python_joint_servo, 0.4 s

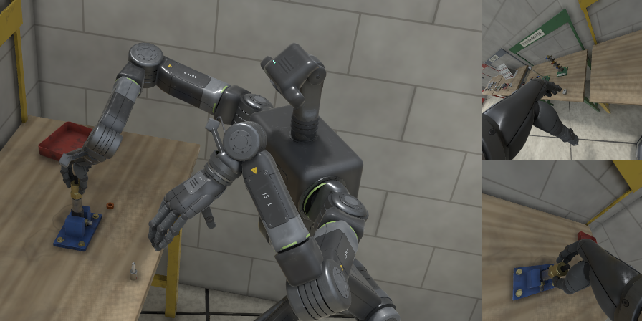R joints 110 50 -112 108 -112 100 -54, 481 -321 161, 1 0 -100, 34 -94 0, 28, tips 15 25 124, 24 68 125, 7 68 125, -10 42 56, -22 42 51. L joints 111 49 -52 105 83 -115 51, 418 245 458, 0 0 -100, -100 0 0, 96, tips 15 12 123, 21 -106 124, 4 -106 125, -13 -107 122, -28 -104 102. Torso joints 277. Base. Camera 852 1203 1381, -40 -71 -58, -90 43 10
right.servo_j([1.923, 0.865, -1.956, 1.880, -1.955, 1.748, -0.940])
right.gripper.move(0.028)
right.move_thumb(0.015, 0.025, 0.124)
right.move_index(0.024, 0.068, 0.125)
right.move_middle(0.007, 0.068, 0.125)
right.move_ring(-0.010, 0.042, 0.056)
right.move_little(-0.022, 0.042, 0.051)
left.servo_j([1.938, 0.852, -0.912, 1.831, 1.455, -2.013, 0.885])
left.gripper.move(0.096)
left.move_thumb(0.015, 0.012, 0.123)
left.move_index(0.021, -0.106, 0.124)
left.move_middle(0.004, -0.106, 0.125)
left.move_ring(-0.013, -0.107, 0.122)
left.move_little(-0.028, -0.104, 0.102)
torso.move(0.277)
base.move(0.000, 0.000, 0.000)

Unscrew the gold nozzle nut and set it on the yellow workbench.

right.servo_j([1.949, 0.622, -2.097, 1.438, -1.417, 1.912, -0.265])
right.gripper.move(0.029)
right.move_index(0.024, 0.069, 0.125)
right.move_ring(-0.010, 0.041, 0.058)
right.move_little(-0.021, 0.040, 0.057)
left.servo_j([1.936, 0.853, -0.912, 1.834, 1.456, -2.012, 0.887])
torso.move(0.278)
